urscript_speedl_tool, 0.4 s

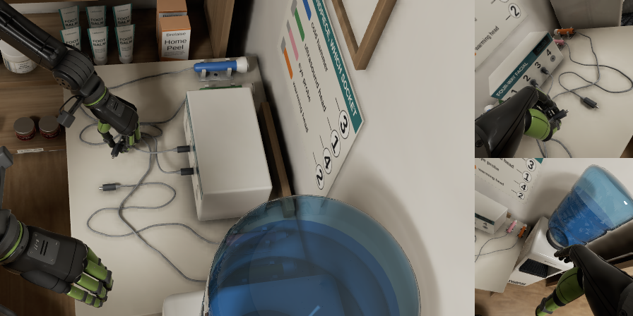R -142 932 358, 0 100 0, 100 0 -9, 96, tips 15 -12 123, 21 106 124, 4 106 125, -13 107 122, -28 104 102. L -120 1248 791, -9 100 -3, -98 -8 20, 8, tips 15 -38 123, 21 -62 126, 4 -60 125, -12 -58 123, -27 -58 109. Base. Camera 1309, 10 84 53, 99 -12 0

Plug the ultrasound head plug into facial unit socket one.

speedl(in_tool([0.000, 0.000, 0.000, 0.00, 0.00, 0.00]), a=5) # right
rq_move(0) # right
set_thumb([0.000, 0.000, 0.000]) # right
set_index([0.000, 0.000, 0.000]) # right
set_middle([0.000, 0.000, 0.000]) # right
set_ring([0.000, 0.000, 0.000]) # right
set_little([0.000, 0.000, 0.000]) # right
speedl(in_tool([-0.040, -0.021, -0.019, -0.04, 0.14, -1.49]), a=5) # left
rq_move(255) # left
set_thumb([0.000, 0.000, 0.000]) # left
set_index([0.000, 0.000, 0.000]) # left
set_middle([0.000, 0.000, 0.000]) # left
set_ring([0.000, 0.000, 0.000]) # left
set_little([0.000, 0.000, 0.000]) # left
set_base([0.000, 0.000, 0.000])
